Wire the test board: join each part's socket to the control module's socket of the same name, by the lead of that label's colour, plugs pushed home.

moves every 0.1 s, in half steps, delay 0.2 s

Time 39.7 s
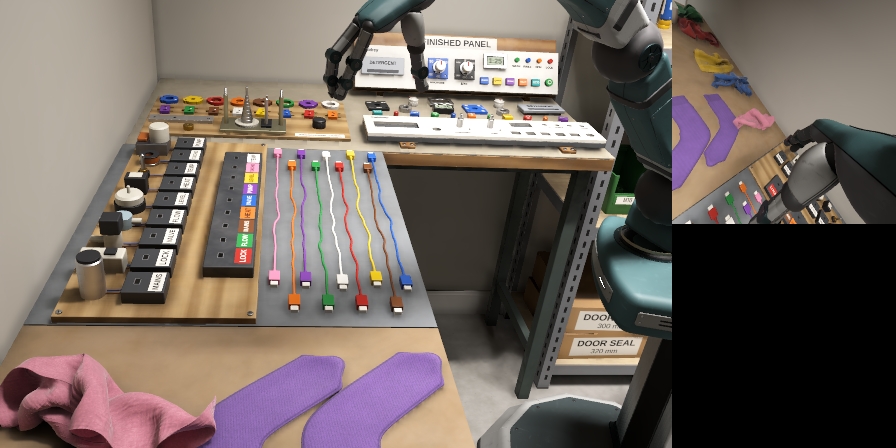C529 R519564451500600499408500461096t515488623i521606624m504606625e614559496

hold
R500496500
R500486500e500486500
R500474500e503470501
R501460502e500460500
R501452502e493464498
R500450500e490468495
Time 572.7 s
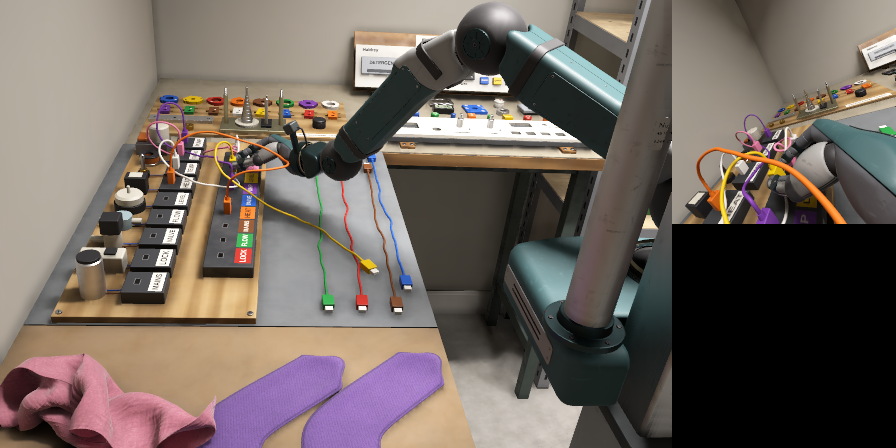C529 R461636545408539499498499600005t516533624i516561626m507545564e558554480

R500480500501500502500
R500478500
R500480500
R500480500
hold
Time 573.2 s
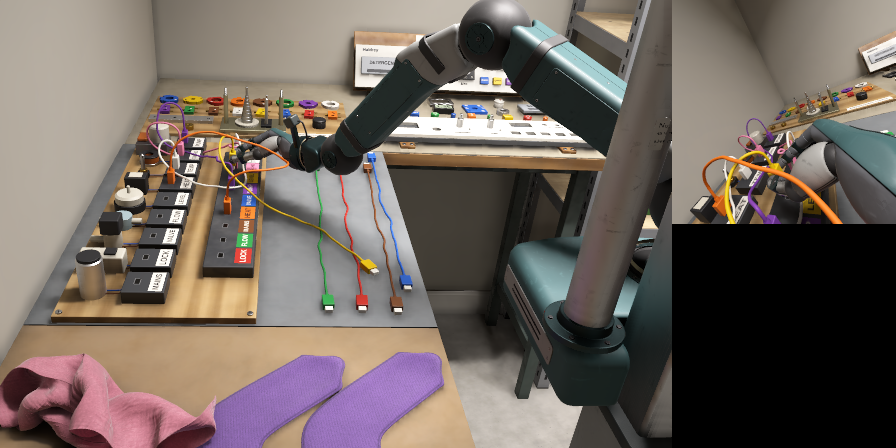C529 R461632545408538499498498600005t516533624i516561626m507545564e559552479

R500494500
hold
hold
R502510499
R500520500
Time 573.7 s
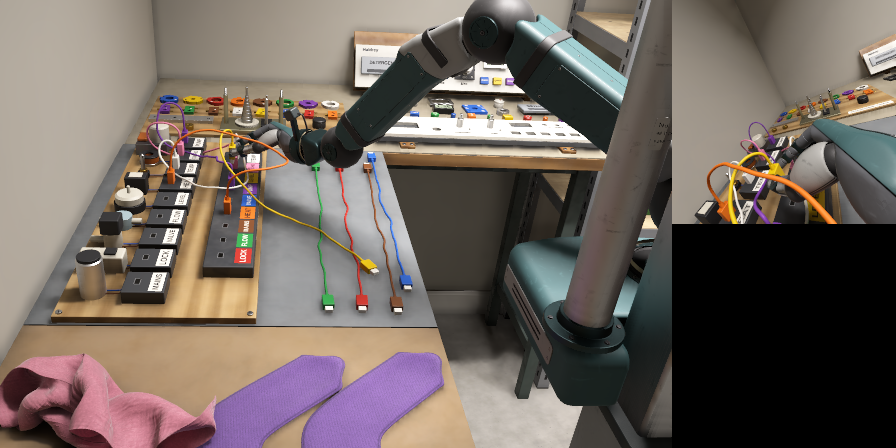C529 R461629545408538499498498600005t516533624i516561626m507545564e560550479

R501522502
R501520502
R501522502
R500520500
R500514500
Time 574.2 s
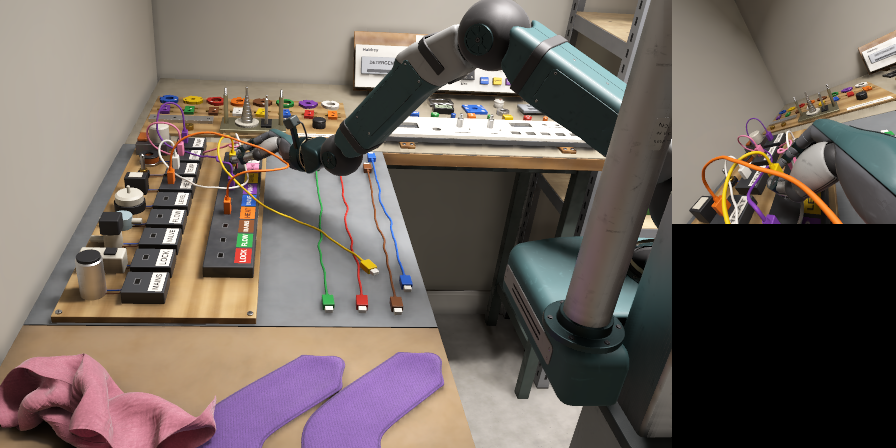C529 R461634545408538499498498600005t516533624i516561626m507545564e558554480

R502508499
R502504499499500498500
R500504500
R500504500
R500504500
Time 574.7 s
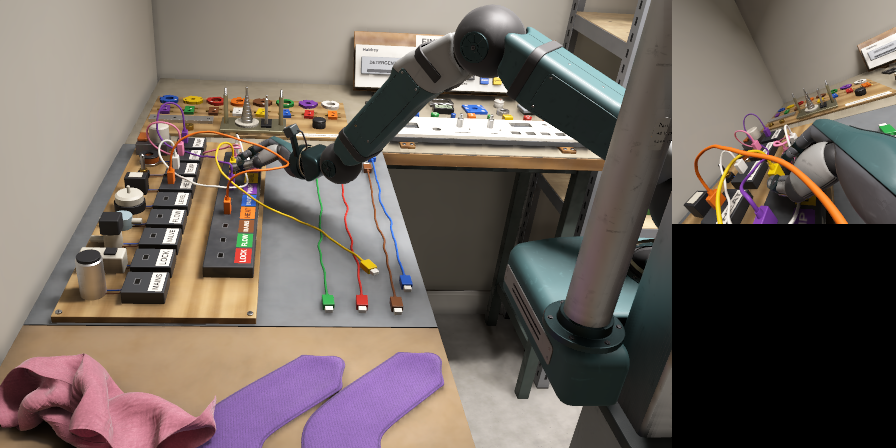C529 R461637545408539499498499600005t516533624i516561626m507545564e558555480

R500504500
R500504500
R500506500t500509498i501489497
Rt500510497i502488496
R500504500500500500500t500512497i502486496m500500499
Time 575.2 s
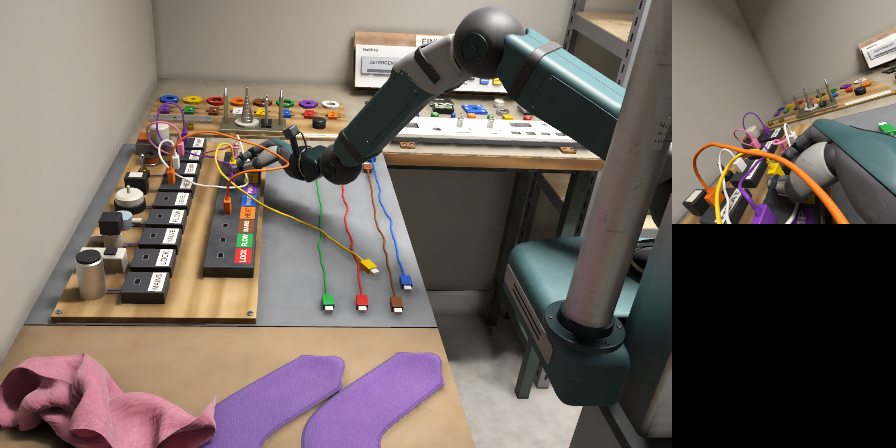C529 R461638545408539499498499600005t516533624i516561626m507545564e558556480

Rt500513496i502485495
Rt500515495i502484494
Rt500516495i502483494
Rt500517494i502482493
R500506500t501518494
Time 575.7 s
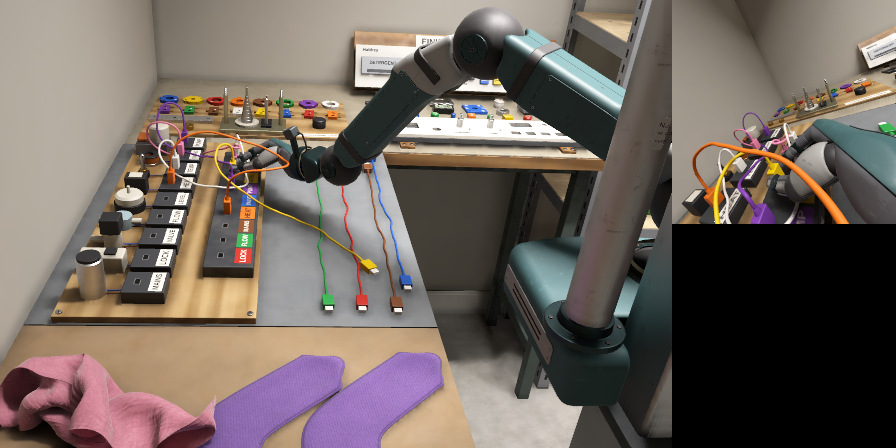C529 R461638545408538499498498600005t516533624i516560626m507545563e558556480

R500508500
R499510498i504481493
R499510498
R499512498
R500510500
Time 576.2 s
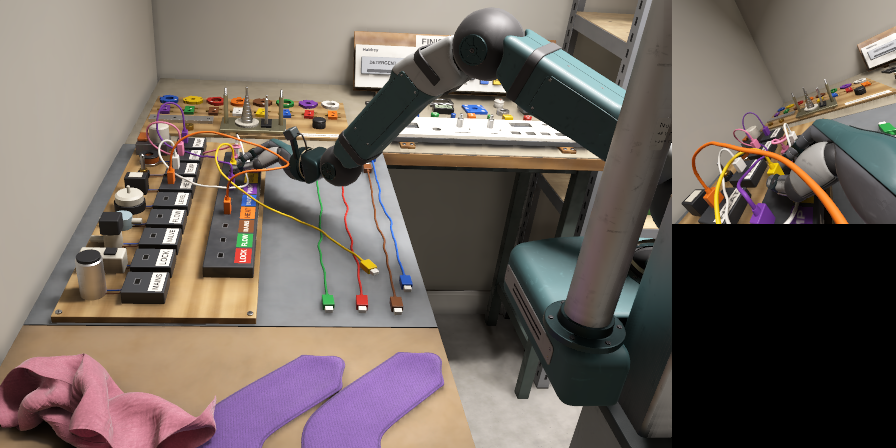C529 R461638545408538499498498600005t517533624i517560626m507545563e558556481

R498510501
R498512501
hold
hold
R500510500
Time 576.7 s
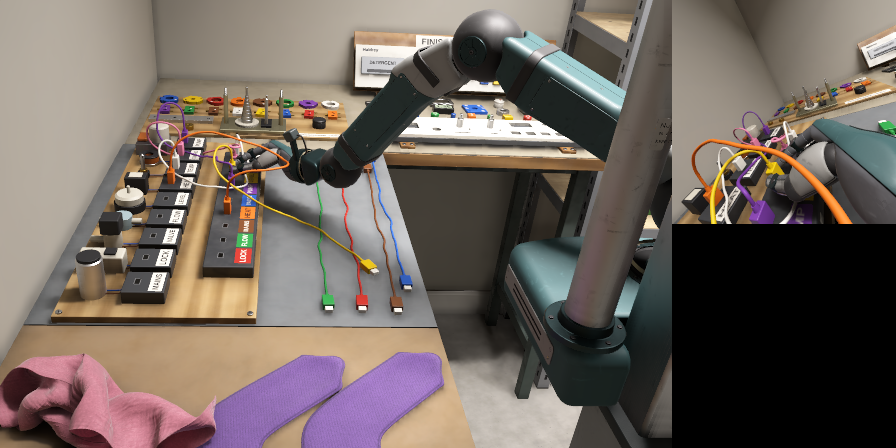C529 R461639545408538499498498600005t518533624i519560626m507545563e557557481

hold
hold
R500504500t499516495i500483493m500500501
R500500500t498508497i499491496m499499505
R500500500t497498500i498502499m499498508
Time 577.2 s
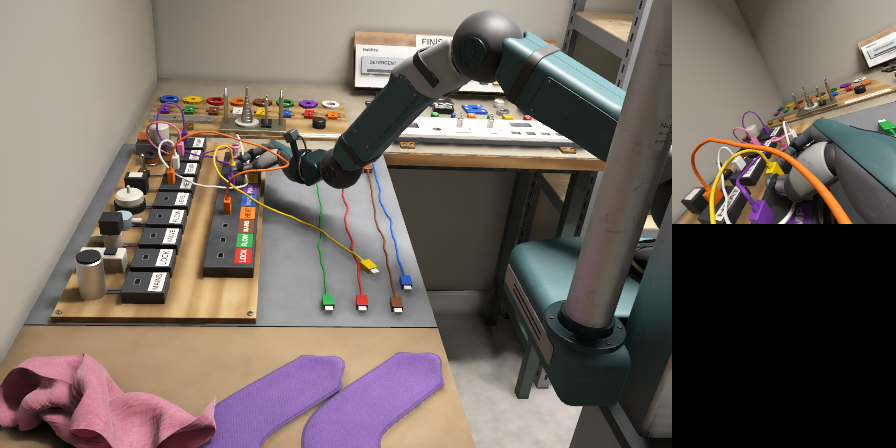C529 R461639545408538499498498600005t518533624i519560626m507545563e557557481

Rt498494500i498507500m500500506
Rt498494500i498507500m500501504
R500498500i498506500m500500502
R498488501t500499500i498504500m500500502
R497480499m500500502
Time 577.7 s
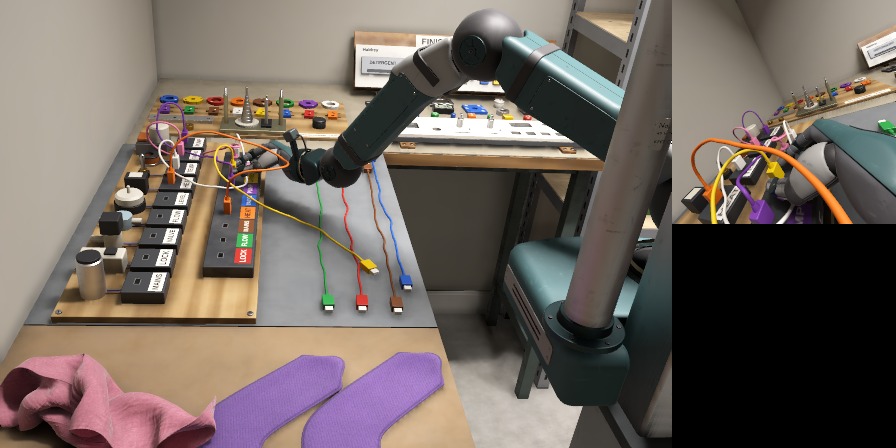C529 R461639545408539499498499600012t515528624i516565626m506544571e558557481

R497476499m500500502
R497476499
R497486499i500499500
Ri500498500
Ri501498500
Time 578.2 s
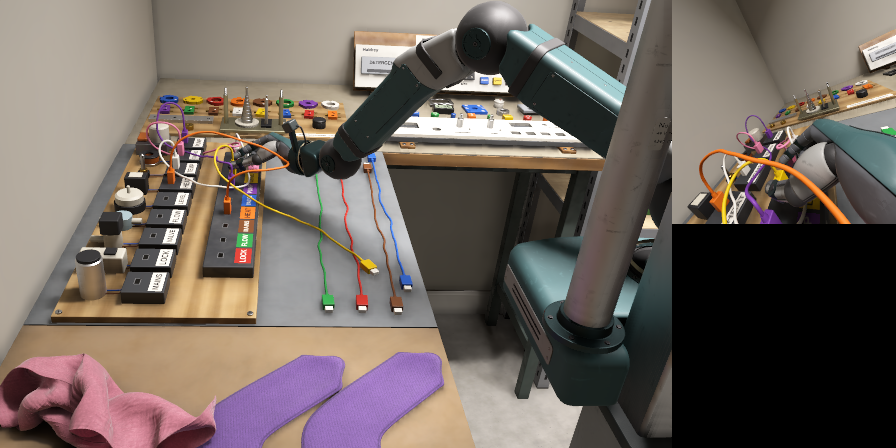C529 R460634545408539499498499600015t515527624i514569626m506544574e559553479

hold
R500500500500500500500t500505500i501494500
Ri500494500
Rt500505500i500494500
Rt500505500i500494500
Rt500504500i501494500
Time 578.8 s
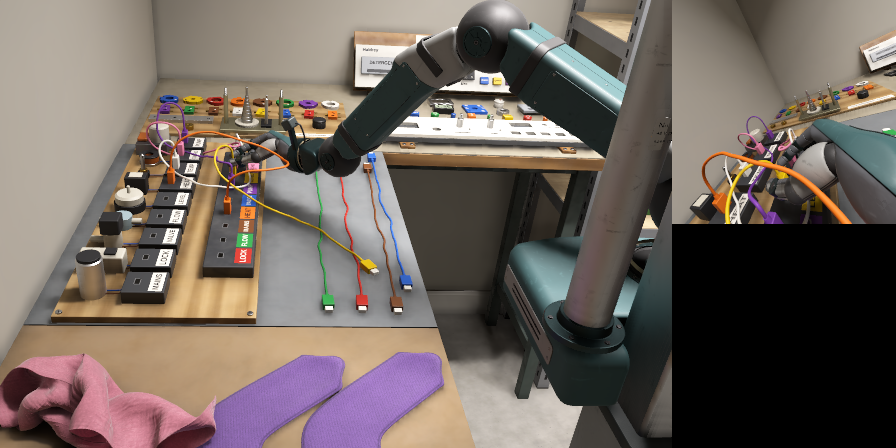C529 R460634545408539498498499600009t515530624i516563626m506544574e558553479

Rt500504500
Rt500503499i501495499
Rt500508498i501492497m500500498
Rt500501500i500501500m500500501
hold
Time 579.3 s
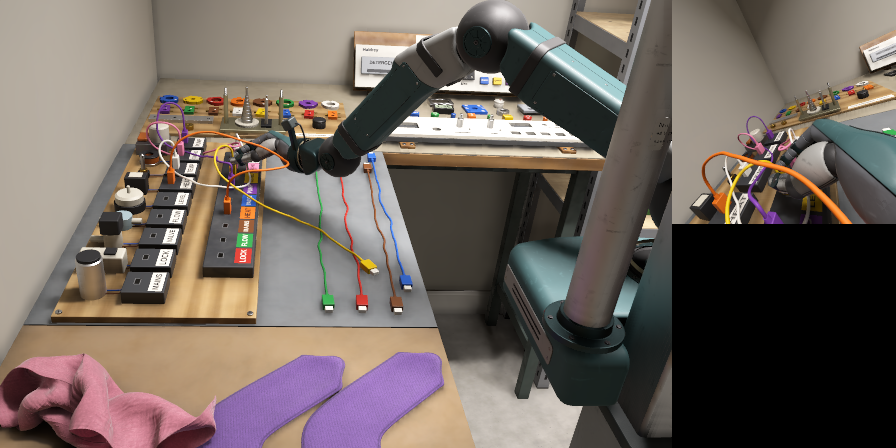C529 R460634545408539498498499600000t515536624i516556626m506544574e558553479

hold
hold
hold
R503502501
R503506501
R503510501
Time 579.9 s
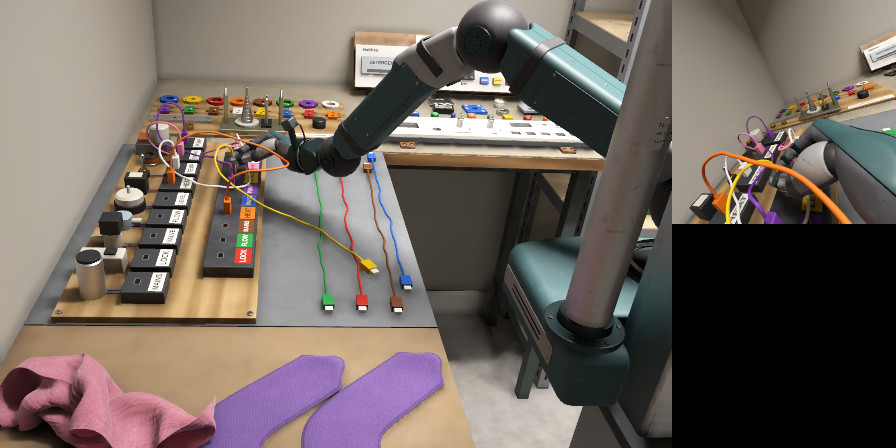C529 R460634545408539498498499600000t515537624i516557626m506544575e558553479

R500514500
R500518500
R500522500t497501500
R502526499i499499500
R502530499
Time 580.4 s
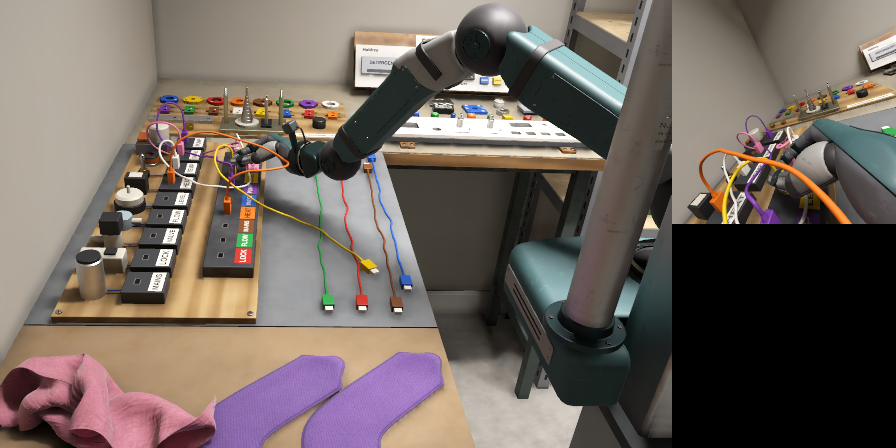C529 R460635545407538499498498600000t518537624i517557626m506544575e558555480

R502532499t495500500
R499528498t494500500
R499528498t493500499
R498526501i498500499
R498522501t492500499
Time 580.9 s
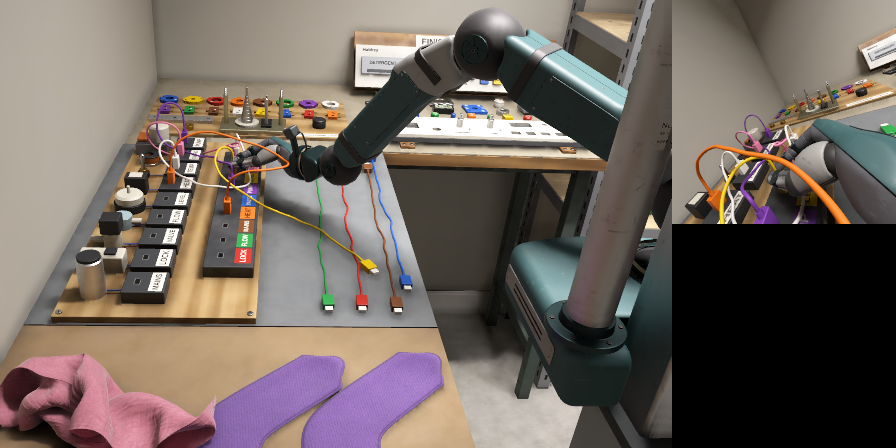C529 R461637545407537499498497600000t518537625i517556626m506544575e557556480

R499516498
R501508497t495501500i499500500
R502500499t498506498i501494498m500500498
R500500500t500511496i502488496m500500497
Rt500513495i502486495m500500497
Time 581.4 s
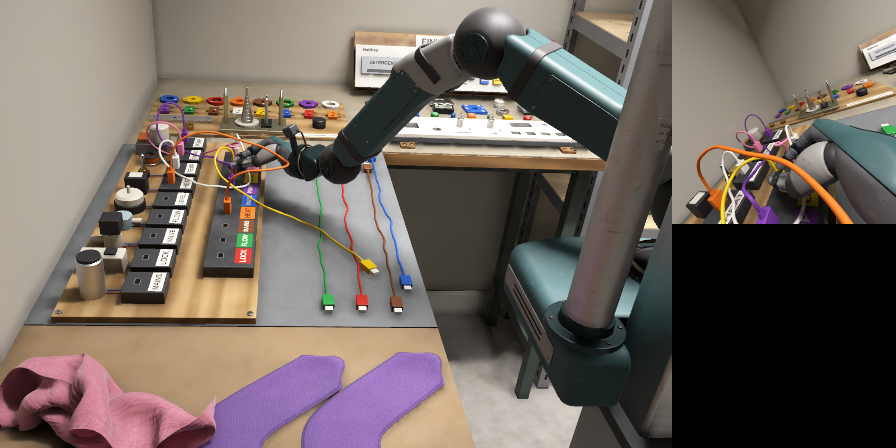C529 R460636545407538499498498600000t516537624i516557625m506544575e558556480

Ri502487495m500500497
Rt500511496i502488495m500500497
Rt500510497i502489496
Rt499505498i501494497m500499500
Rt499496500i500503500m500500502
Rt498490500i499509500
Rt498489501i499510501m500500502
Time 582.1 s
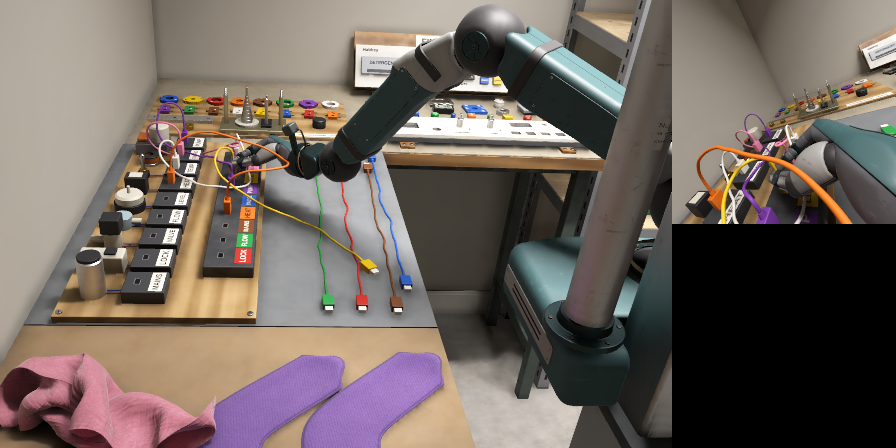C529 R460636545408539499498498600000t517538624i516556625m506544570e558555480

Rt498489501i498510501m500500502
Rt499496500i499507500
Rt500499500m500500502
Rt500501500i500502500
hold
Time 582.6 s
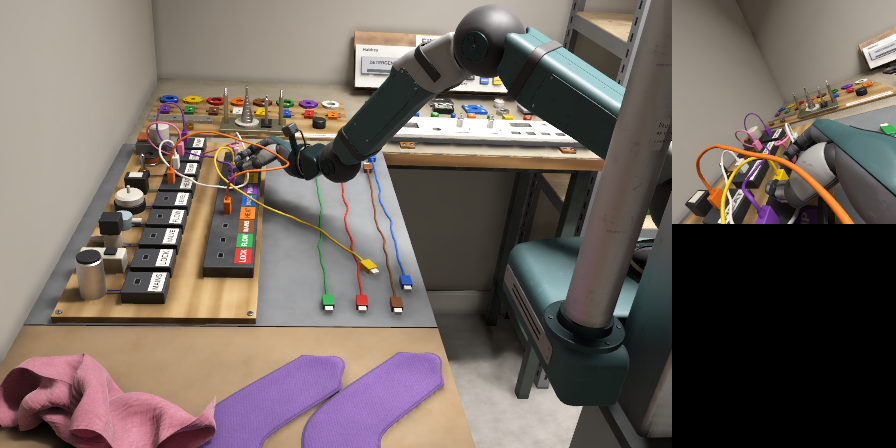C529 R460636545408539499498499600014t515527624i515567625m507544573e558555480

Ri500500501
R502496499i500499500
Ri500498500
R500496500i500498500
hold
R500500500i500499500
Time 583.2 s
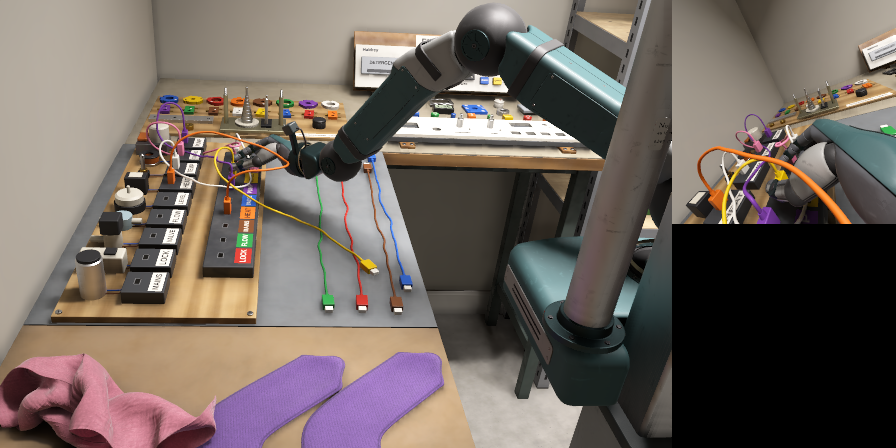C529 R461636545408539499498499600013t515527624i515567626m507544574e558554480

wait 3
R506496500t500499500i500501500
R515490501500502500500
R528480500
R538470499500504500500
R554450495500504500500
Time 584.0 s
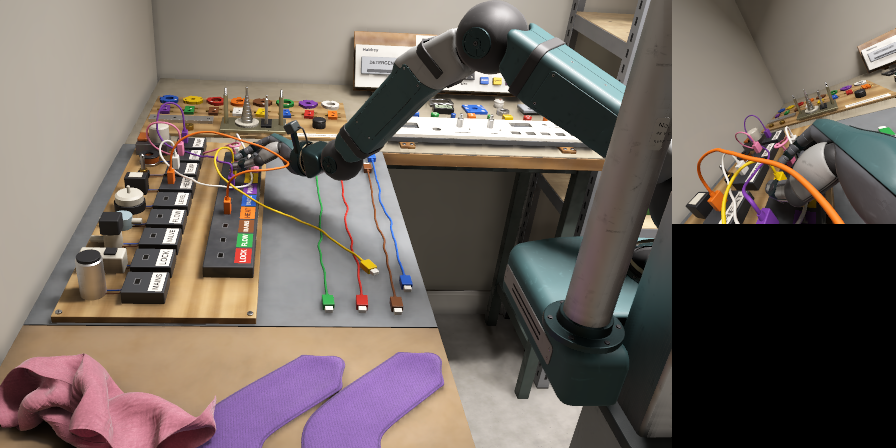C529 R463634545408539499499499600014t515527624i515567626m507544574e560551480

R565428491500506500500
R572406482497506499500
R574398471490506497500
R571418450470508488500
R564450432447510479500
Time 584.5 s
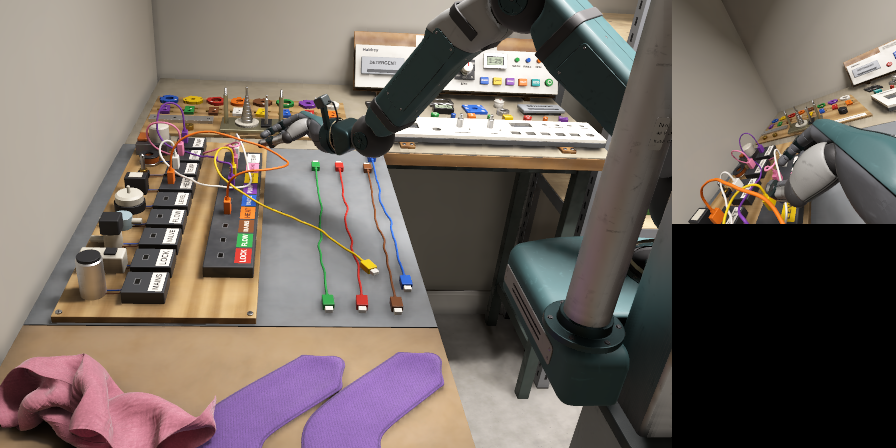C529 R479616543408539503503500600014t515527624i515567626m507544574e573530472

R558476421434514471500
R551494419430518466500
R547500419430522462500
R546502417434524458500
R546502417439526454500
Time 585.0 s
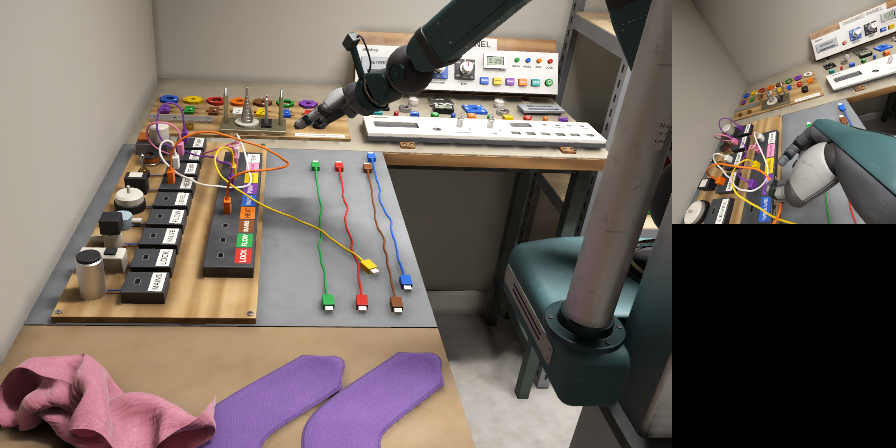C529 R494608526416554492518541589014t515526624i515567626m507544574e587514459

R548502416443528450500
R546502415446530445500
R546502415453530441500
R543504414458530437500
R544504416464528432500
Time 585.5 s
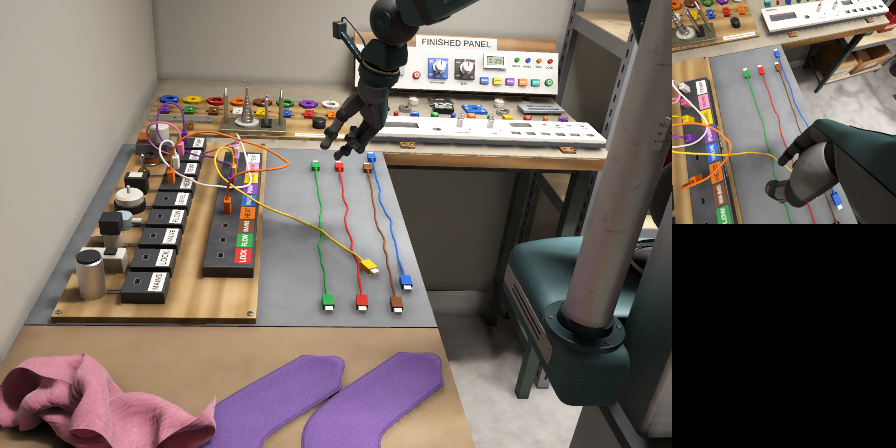C529 R510609501443578473565563543014t515526624i515567626m507544574e587513454

R544504416469524428500
R544504418478522427500
R537504431485516435500
R528504447490510448500
R517502470495504470500
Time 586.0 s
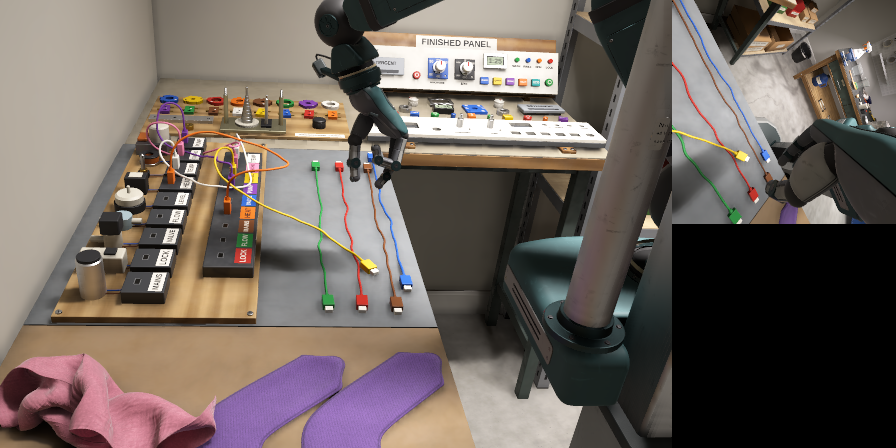C529 R523611478487591460598518511014t515527624i515567626m507544574e573521455

R507500491498502488500
hold
hold
hold
hold
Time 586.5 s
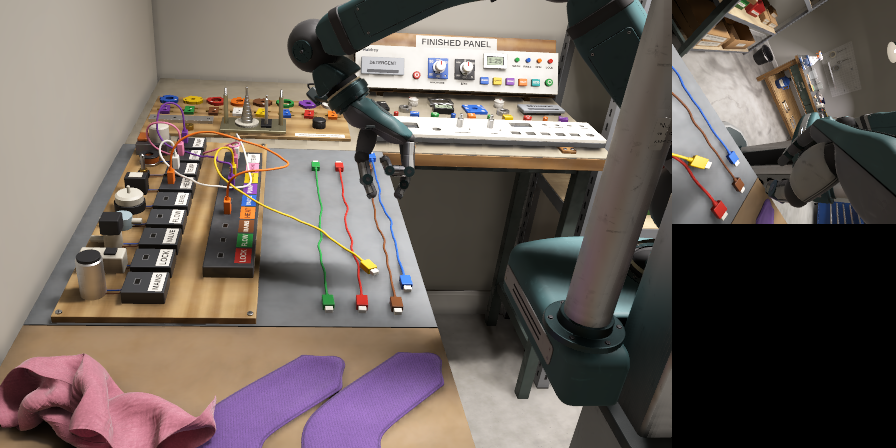C529 R526611473503590458600500507014t515526624i515567626m507544574e569524455

R500550500
R500602500
R500622500
R500612500
R502568499
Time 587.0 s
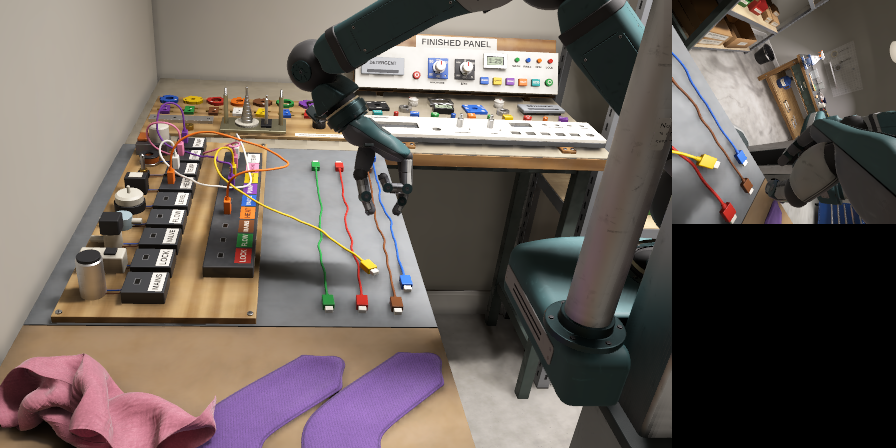C529 R526625473504590457600499507014t515526624i515567626m507544574e563530458

hold
hold
hold
R500500500 B501500500
B508500500
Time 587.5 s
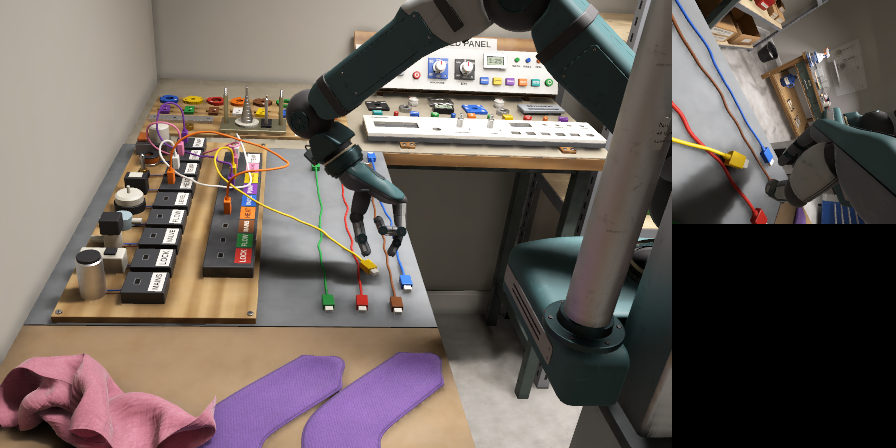C529 R527637473503590457600500507014t515526624i515567626m507544574e560534460

B520500500
B535500500
B547500499
B556500499
B560500500
